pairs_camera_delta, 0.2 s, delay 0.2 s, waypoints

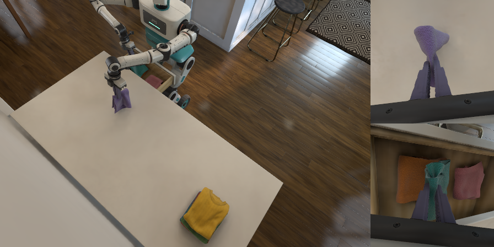R -395 -486 1763, 24 68 69, 73 35 -59, 13. L -416 -172 1385, -15 54 83, 78 58 -24, 9. Base. Camera 2128, 9 -47 -88

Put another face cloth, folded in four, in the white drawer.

R: position x=-14 y=-2 z=+17 rotation rx=-0.1 ry=+0.2 rz=+0.0 grip=-6 | L: position x=+0 y=+0 z=+0 grip=-4 | base forward=-1 left=+0 turn_left=+0.0
